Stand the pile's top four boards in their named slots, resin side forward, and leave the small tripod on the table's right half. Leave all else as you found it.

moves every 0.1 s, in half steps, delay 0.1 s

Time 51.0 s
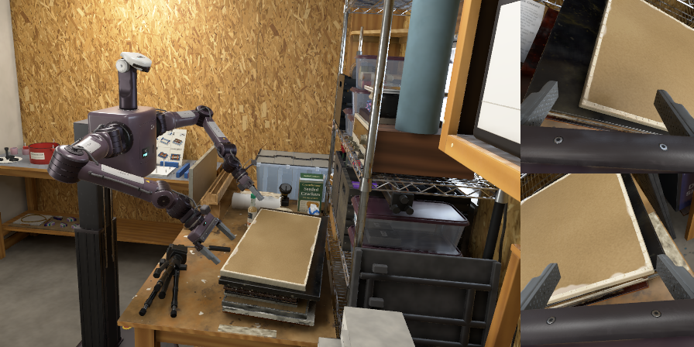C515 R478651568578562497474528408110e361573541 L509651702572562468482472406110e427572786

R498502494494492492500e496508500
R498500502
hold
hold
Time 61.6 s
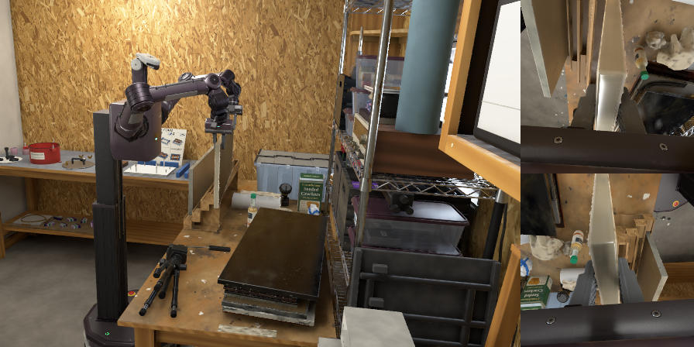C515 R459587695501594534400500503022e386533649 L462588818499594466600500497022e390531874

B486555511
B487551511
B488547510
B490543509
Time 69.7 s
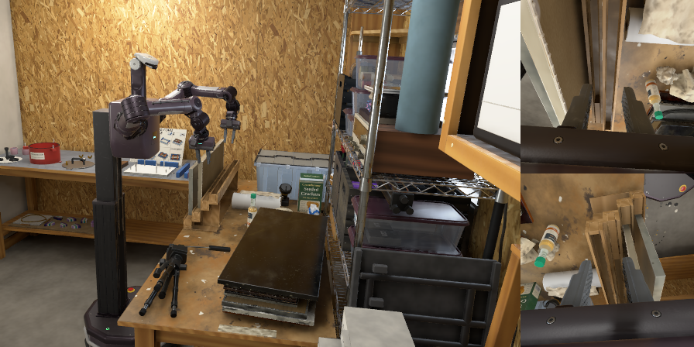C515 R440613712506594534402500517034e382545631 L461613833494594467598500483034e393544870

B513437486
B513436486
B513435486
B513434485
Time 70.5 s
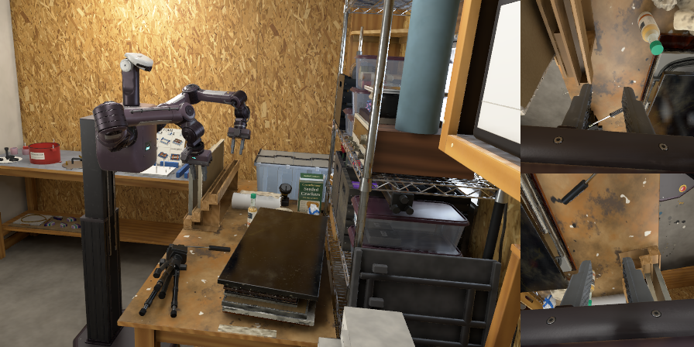C515 R444613644509594534403500526034e379545568 L476613763491594467597500474034e411544806

B512438486
B512440487
B512443487
B512446488
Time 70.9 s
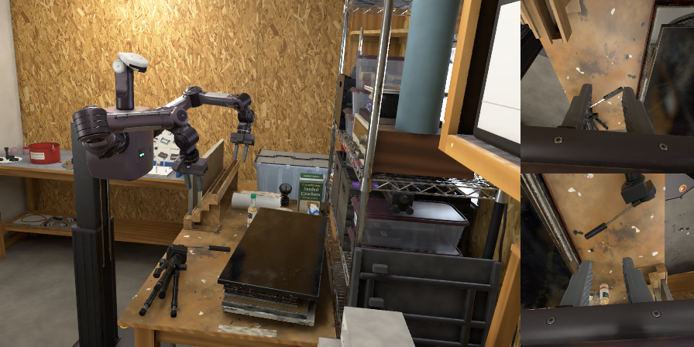C515 R443613612510594533405500530034e376545540 L480613729490594468595500470034e418544776

B511449489
B510452490
B509456490
B508461491
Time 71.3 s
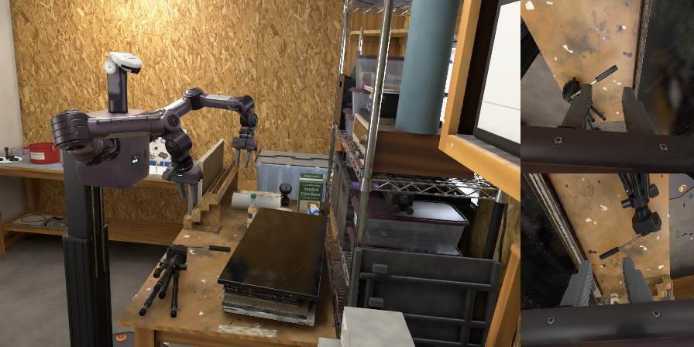C515 R443613586511594533406500533034e372545517 L483613702488594468594500467034e422544751

B507466493
B506471494
B505475495
B504480495
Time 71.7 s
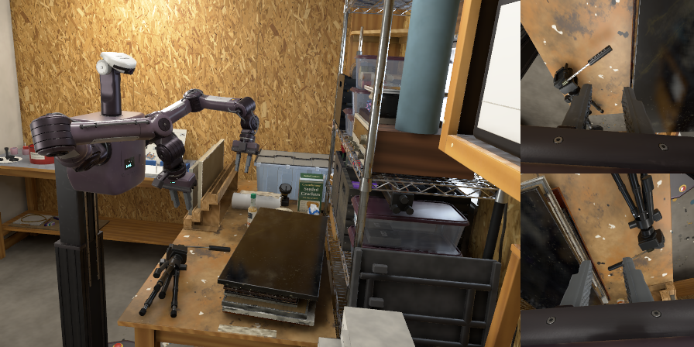C515 R441613569512594533407500536034e370545502 L484613684488594469594500465034e424544736

B504486497
B502492498
hold
hold
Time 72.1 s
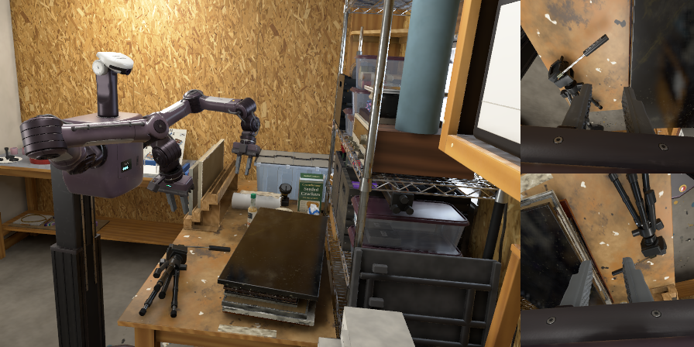C515 R441613562512594533407500536034e369545498 L485613677487594469593500464034e425544731

hold
hold
hold
hold
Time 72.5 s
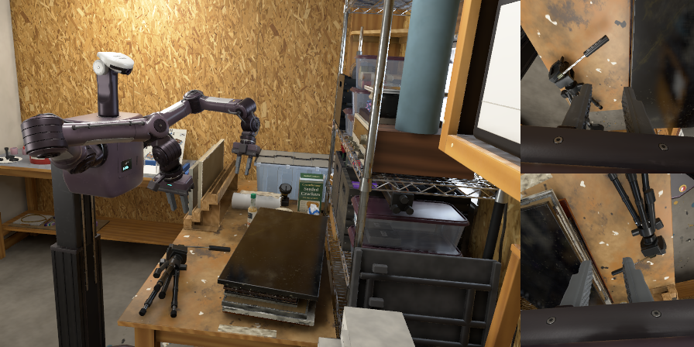C515 R440613563512594532407500536034e369545498 L485613678488594468593500464034e425544731

hold
hold
hold
hold
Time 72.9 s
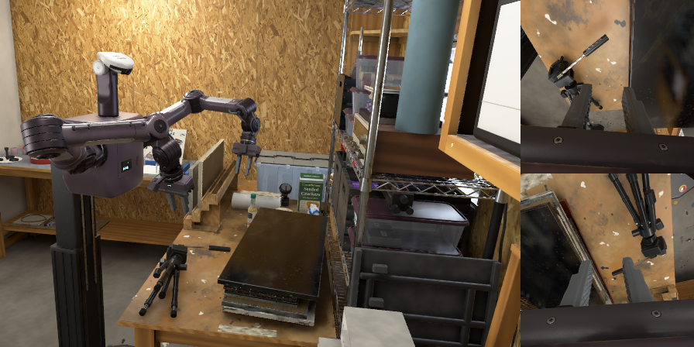C515 R440613563512594532407500536034e369545498 L485613677487594469593500464034e425544731

R514522496486480490540 L509522522505516484540
R532544493473462477540 L523544543509530468540
R538552495469456475540 L526552551511534462540
R540550497469454473540 L526552551511536462540
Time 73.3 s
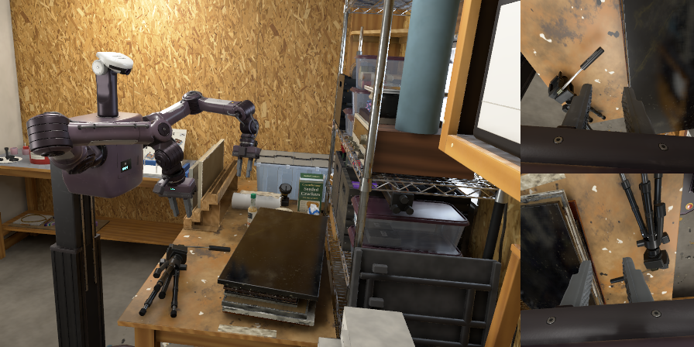C515 R445619562518596523402514517034e376542501 L488619684498597474586488450047e421548736

R538548495469454473540e543486522 L524550549511536462540e475550533
R536548493469456473540e543500518 L524548547511534462540e471564535
R536548491469456473540e544522508 L524548549511534462528e463566531
R538548493469456473532e542538501 L526546547511536462500e457562527
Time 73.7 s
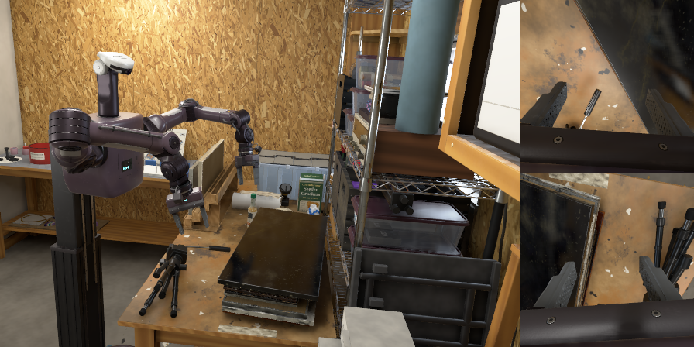C515 R455631561531595508408532477085e385543504 L494631695520596480563472427104e414562744

R540546495469456473500e538534503 L526546545511536462500e455556524
R540546495469456475500e532528505 L524546545511534462500e453550520
R540546495469454473500e524540499 L524546545511534462500e451540516
R538546495469454473500e514556490 L525544543511536462500e456528512
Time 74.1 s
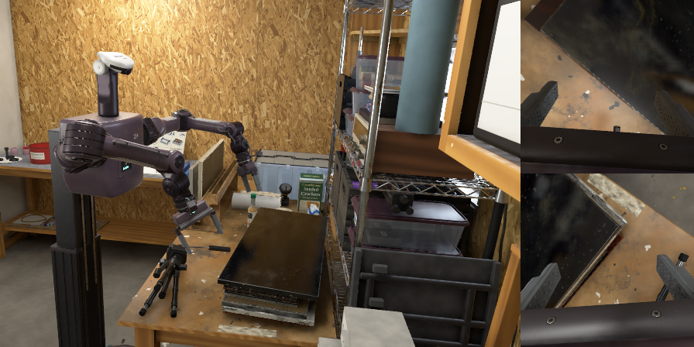C515 R464642560549587500430539440110e392551504 L501642706541589480532466412110e402573749

R538546495471456473500e506562486 L525544541511536460500e462520511
R538546497471456473500e498564486 L523544541511534460500e472510507
R538544499471456473500e494564486 L525542543511534462500
R536540499473458475500e488562486 L523540539511534464500
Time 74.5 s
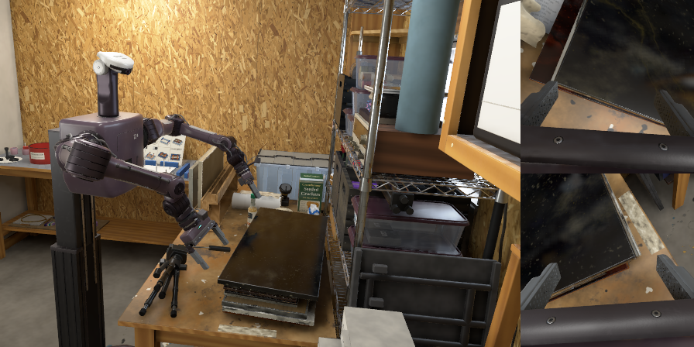C515 R473652560565576500464531412110e392564501 L507653716559577474497470405110e395576750

R522524497483474483500e490538492 L511524522507522478500
R506506496e496516496
hold
hold
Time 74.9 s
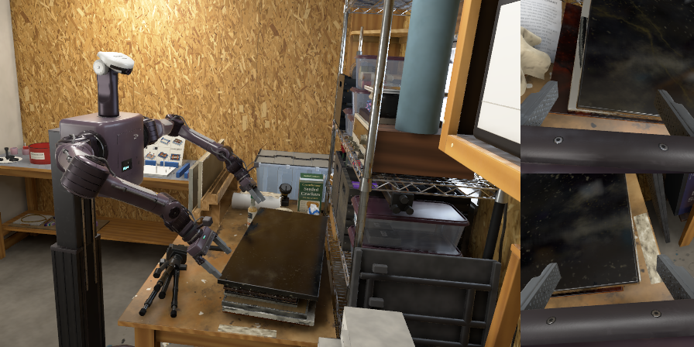C515 R478657560572569503481524405110e390570500 L509657720564570469481476405110e395576750

L498498498500500498500
R498498498500500500500
R506512500 L506510494
R522534505 L518530487
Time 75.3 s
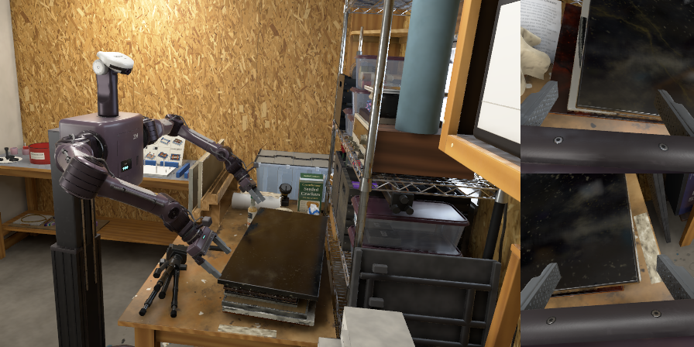C515 R478657560572569503481524405110e391570501 L509658720565569469481476405110e397576750

R524542511 L521538477
R515532519 L507530472
R505514528 L493514468
R501502536 L485500463
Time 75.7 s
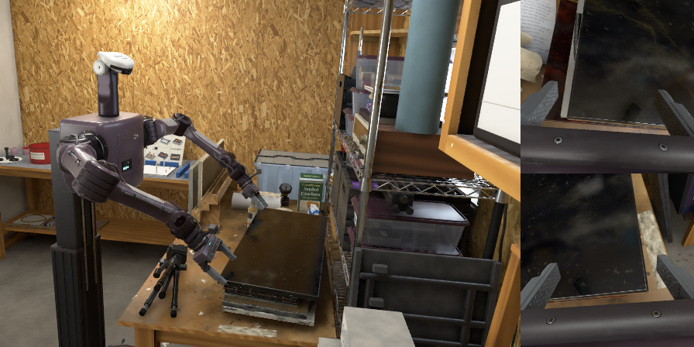C515 R483665564572570503481524405110e398574505 L513665715565570469481476405110e404574748

R491498522 L479496459
R478496505 L468496443
R460494487e459506473 L455494422
R449492472e441508466 L449490408
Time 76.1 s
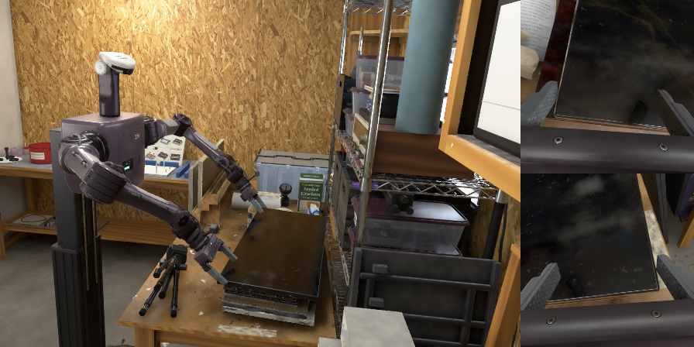C515 R481666563572570499479520404110e395575503 L510666712567570474484480403110e401575749

R447492464e433510466 L447488400
R447492464e431510470 L451486400
R449498468e433512478 L457484404
R453498472e433510482 L461486409
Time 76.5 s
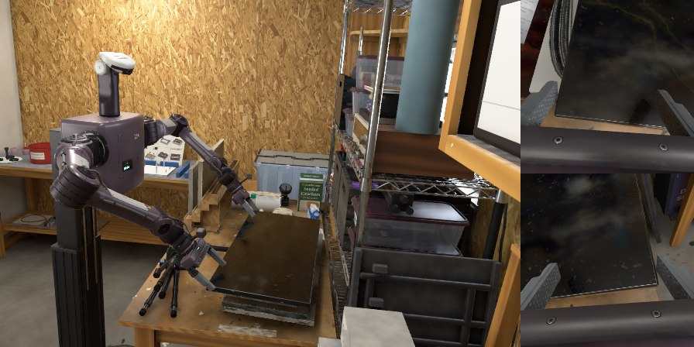C515 R471665551572569499479520404110e378577495 L501667699566571475485480403110e399575749

R453496474e427510483 L459486411
R451494472e428502487 L455486408
R449494472 L453486408
R451494472 L453486408
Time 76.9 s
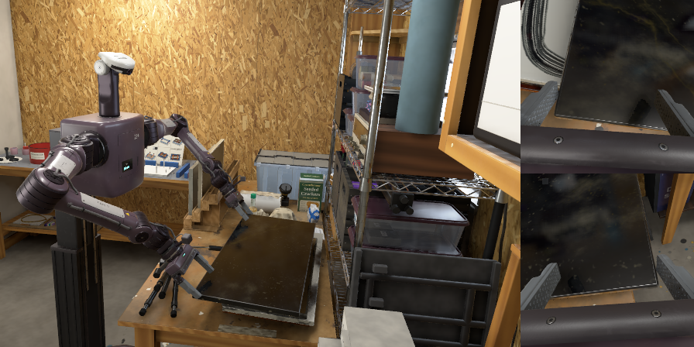C515 R462665539572570499479520404110e361577492 L494667688566571475485480403110e400576749

R459494469 L464486437
R469494463 L483486485e490496506
R481492467 L497488518e482496507
R489498478 Le492498504
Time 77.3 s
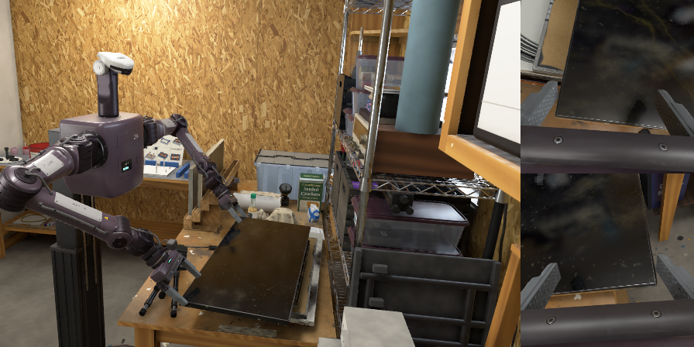C515 R454665530572569502481523405110e348575492 L489665682565570471481477404110e398575750

L502502506
L502500502
hold
hold
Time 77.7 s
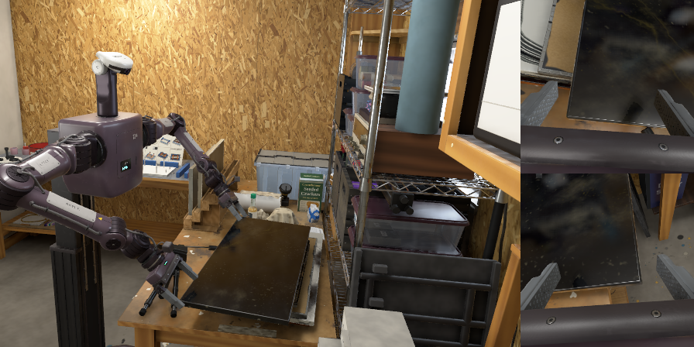C515 R454665528572569503481524405110e348576492 L489665684565570469481476405110e397575750

hold
R498498502
L498498502
hold
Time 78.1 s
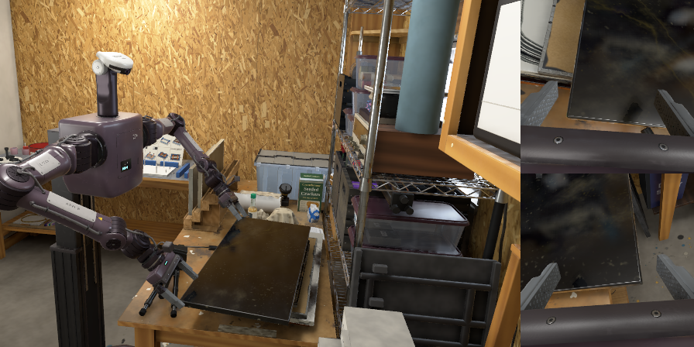C515 R454665529572569503481524405110e348576492 L489665684565569469481476405110e397575750

hold
hold
R518504489520498503500 L522504503482502509500
R543510473542494507460 L548510506463504521460
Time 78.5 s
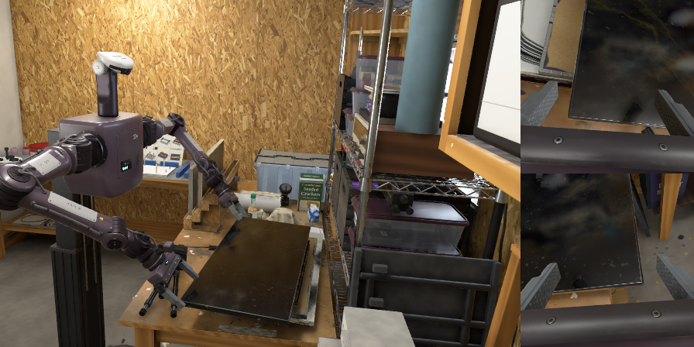C515 R455665529572570505481526405110e349576492 L489665684564570467481473406110e398575750

R559516460556492510460 L566514512453504530460
R566518450562494510460 L575518521447504534460
R562516452562494510500 L573516521447506532500
R558512458560492510462 L565510516449506530460
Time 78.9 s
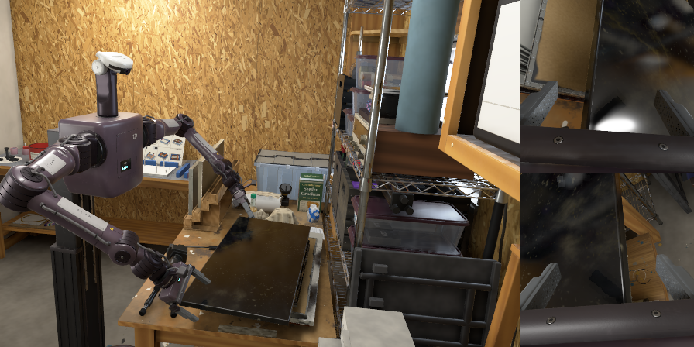C515 R469669519566565538482562424095e363578492 L505669687547565440489437423099e415576743

R553508470554492508500 L558506506453504528472
R553506482550494508500 L552506496457504525500
R550504498544496508500 L541506481461504523500
R545502518538496505500 L531504467467504521500
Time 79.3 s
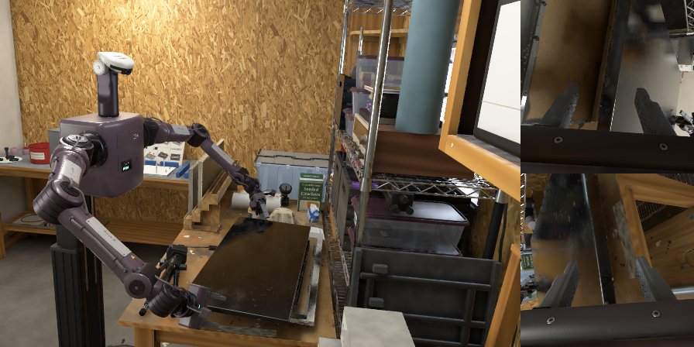C515 R482671514558548565480586454064e382591499 L518671687532548418502413450064e430591730

R537500529530496503473 L519500459475502515473
R527498535520498503500 L509498458484500509500
R515492529514500500500 L503492468486500504500
R504490514512500494500 L499488484486500500500
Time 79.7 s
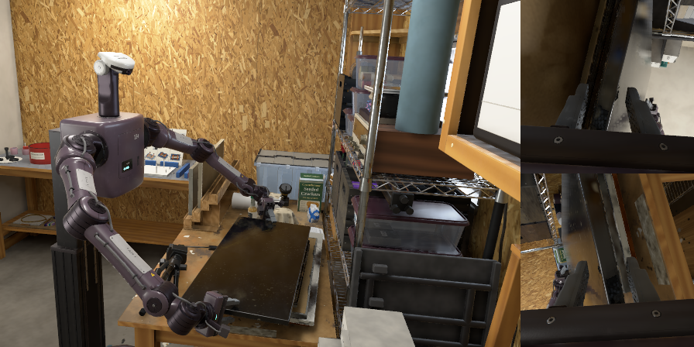C515 R490672520555536575477593472037e389600505 L523672678526535410511406466037e434601722

R500484508510500490500 L496486496488500496500
R500480504510500490500 L496482498488500496500
R492474504512502490462 L496474498486500496462
R478462505512506488500 L494462498484502493500
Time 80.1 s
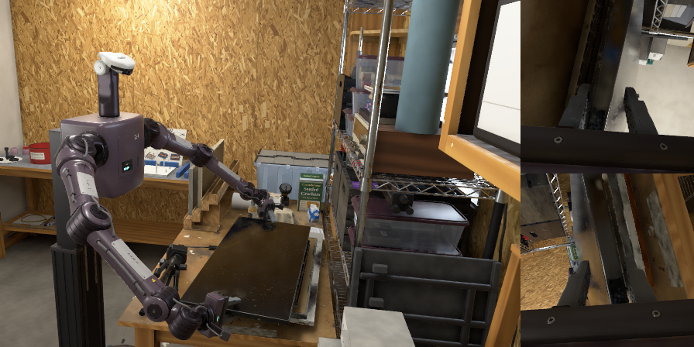C515 R490671520557526578482596481039e388604507 L523670678526526407510404475039e433605720

R462446507514506487500 L492446498480506493500
R450430508517506485500 L488432498478508493500
R444420508517508479500 L486416496476506487500
R448402506513506466500 L478408495477508477500
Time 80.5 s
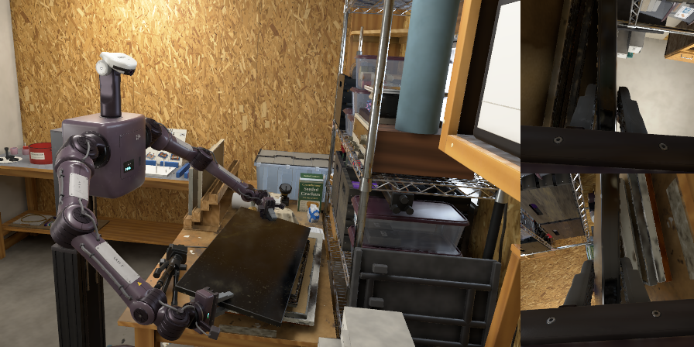C515 R482662522563512577489599493023e372603500 L522662678524510403507401491022e431608720

R448396504503502462500 L472392499479508467500
R460392501491502458500 L466392501485504459500
R466386497486500453500 L458386503488502452500
R464374497484498447500 L450376502488502446500
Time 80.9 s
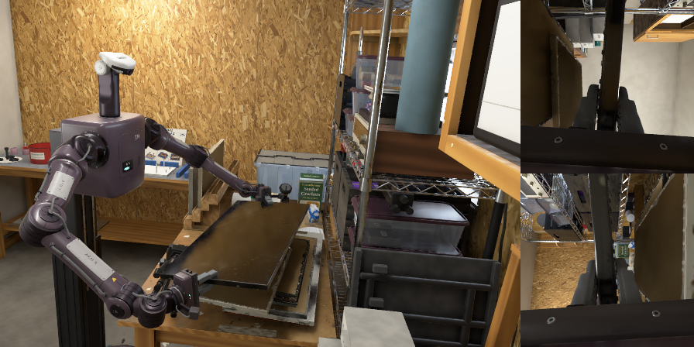C515 R472642522565492576517598496019e359599497 L516642677520491402483402506019e423605730

R462368497484498443500 L448368502486500443500
R460366497484498443500 L446368502486502441500
R458366497484498443500 L446368502488502442500
R460366497484498443500 L446368502488502442500
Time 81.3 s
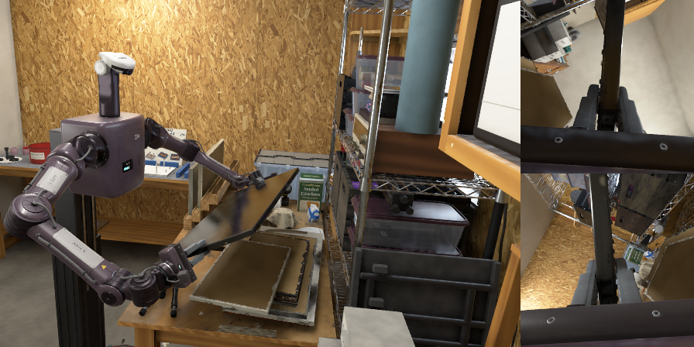C515 R464616522557476578555582486019e353593495 L506616678513474404445418515019e414601738

R460368497484498443500 L446370502488502444500
R460366499484498443500 L446370502488502442500
R460370499486498445500 L448372502490500444500
R460376499488500450500 L450378502490500448500
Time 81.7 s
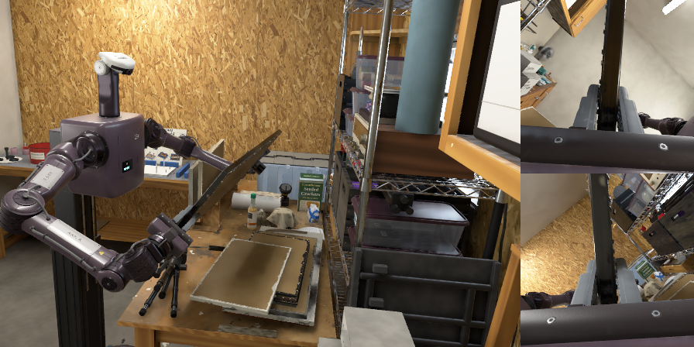C515 R455590521543464583584551479019e352592494 L495590678499462407416449521019e411598741

R462386499488500454500 L452388502490498454500
R466396499489500458500 L456400502491498458500
R472414499493500466500 L466416503493498466500
R478432499495500474500 L474434501495498474500
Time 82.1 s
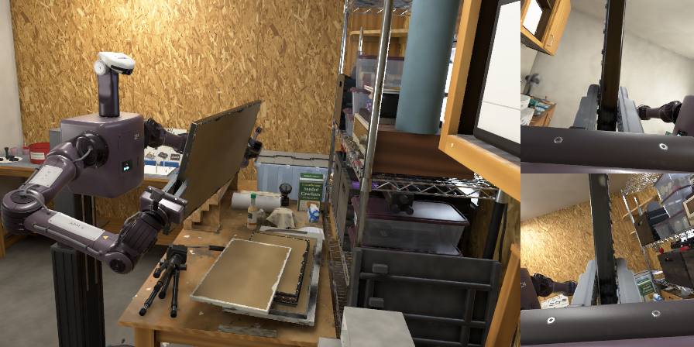C515 R448569521528459587596519477019e354592494 L486569678486458410404482523019e411596741

R486454500497500484500 L482456501497500484500
R490476500 L488476502
hold
R492490502502502500500
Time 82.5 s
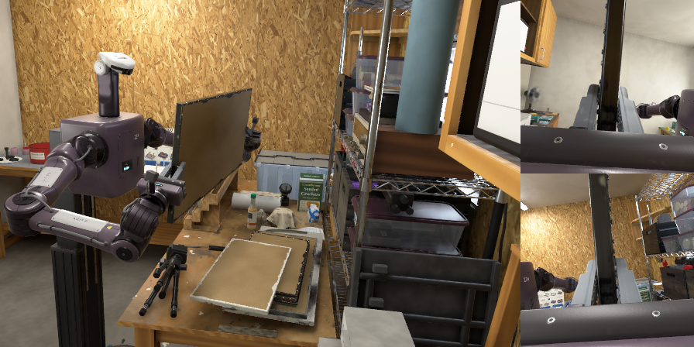C515 R447563521524459588597509478019e355593495 L484563678483457411403491523019e411595741

hold
hold
B500501500
B499504500
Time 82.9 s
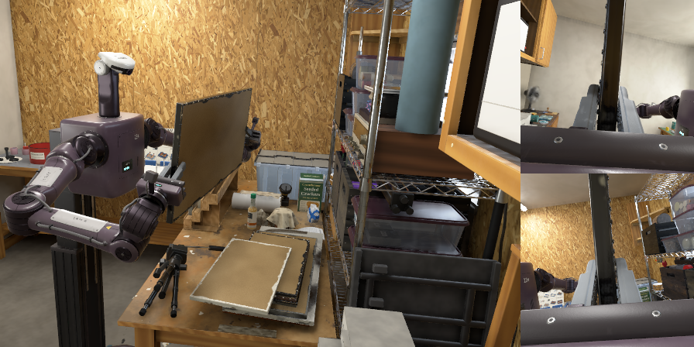C515 R447563521525458588597509477019e355593495 L484563678483457411403491523019e412596741

R494490502 L494490504 B499509501
L492490508500500498500 B498514501
L494492512 B498519501
B497523502
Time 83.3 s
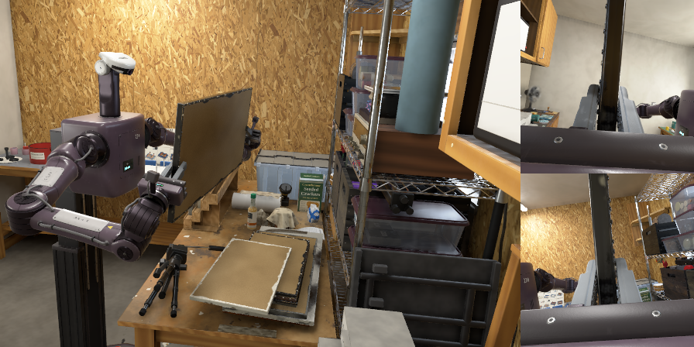C515 R447563525524458587597509477019e356592500 L484563682483458411403491523019e412596747

B496527503
B495531503
B495535503
B495539503
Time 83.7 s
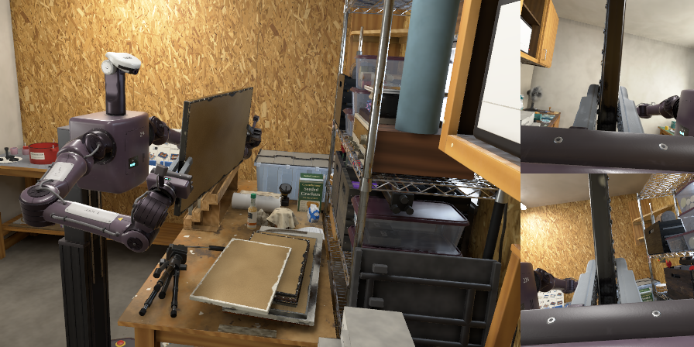C515 R449563539524458588597509478019e358592514 L485563696483457411403491522019e412596761

B495542503
B494546503
B493549504
B493553505
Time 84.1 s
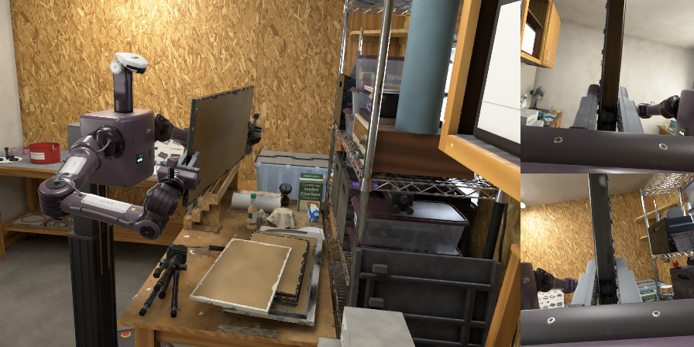C515 R452563560523458588597509479019e361593535 L486563717484457411403491521019e413596783

B492555505
B492557504
B492559505
B492562505
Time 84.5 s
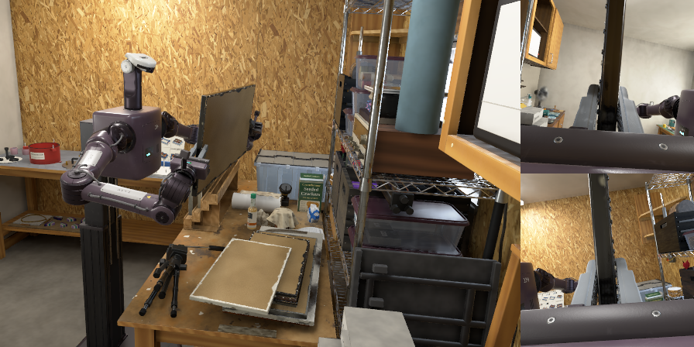C515 R455563587521458588598509481019e365592561 L487563745486457411402491520019e413596809

B491563505
B491564505
B491565505
B491566505
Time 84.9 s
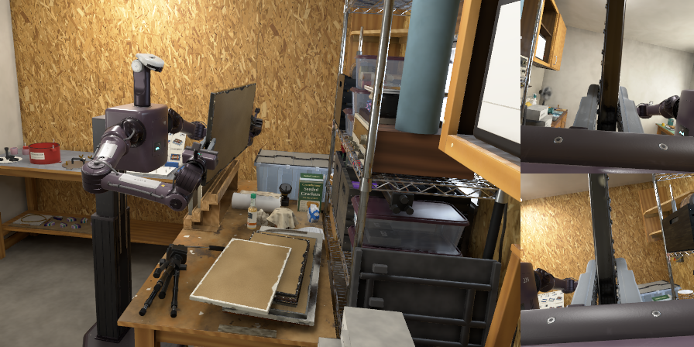C515 R459563617520458589598509482019e369592590 L488563776487457410402491518019e412596839

B491566506
B491566506
B491566505
B491565505
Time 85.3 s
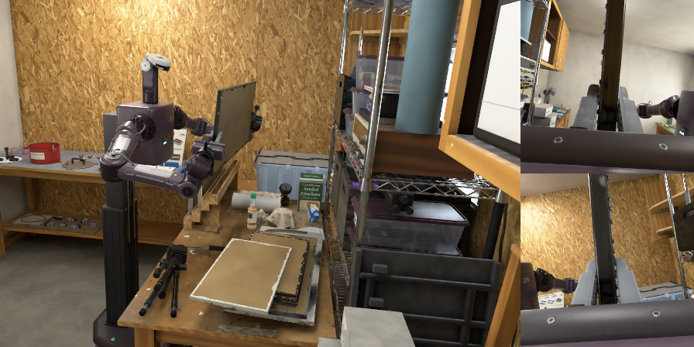C515 R462563649518458589598509484019e372592620 L488563808489457410402491517019e411596870

B491564505
B491562505
B491561505
B492559505
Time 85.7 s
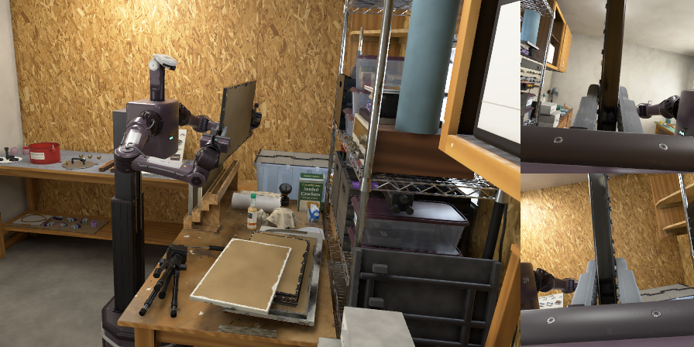C515 R464563680517458589599509485019e375592649 L488563839490457410402491515019e410596900

B492557505
B493554504
B493552504
B493548504
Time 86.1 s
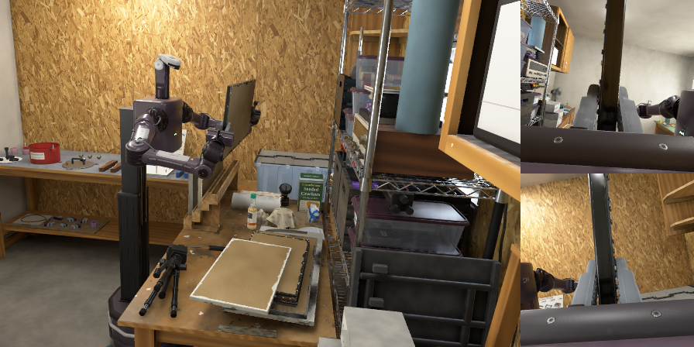C515 R465563707516459590599509487019e377592674 L487563867491457410401491514019e409596925

B494545504
B495542503
B495538503
B495534503
